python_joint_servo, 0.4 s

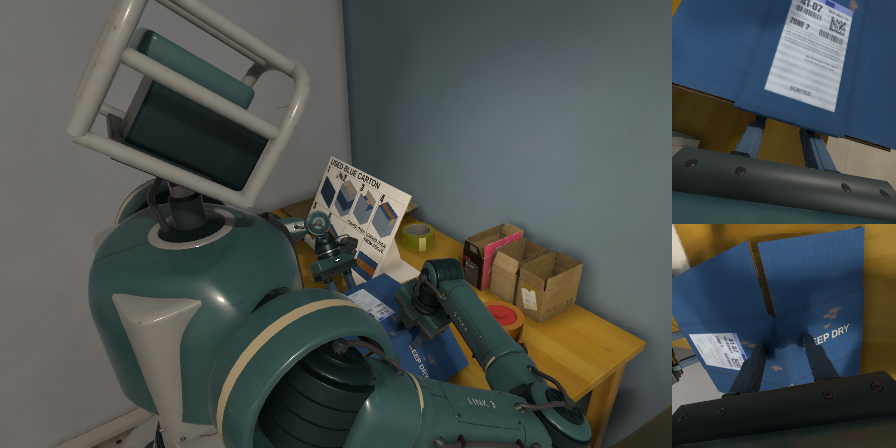R joints 57 20 -73 97 -112 74 69, 420 43 103, 0 42 -91, 1 -91 -42, 48. L joints 21 54 -30 97 -91 79 -64, 411 252 65, -3 -57 -82, -99 -8 9, 42. Torso joints 396. Base. Camera -84 -494 756, 48 74 -46, 82 -57 -7
right.servo_j([0.994, 0.356, -1.274, 1.694, -1.946, 1.290, 1.196])
right.gripper.move(0.048)
left.servo_j([0.362, 0.934, -0.524, 1.692, -1.590, 1.371, -1.119])
left.gripper.move(0.042)
torso.move(0.396)
base.move(0.000, 0.000, 0.000)

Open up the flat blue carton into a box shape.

right.servo_j([0.997, 0.351, -1.278, 1.694, -1.952, 1.293, 1.202])
right.gripper.move(0.044)
left.servo_j([0.366, 0.932, -0.488, 1.616, -1.459, 1.426, -1.058])
left.gripper.move(0.036)
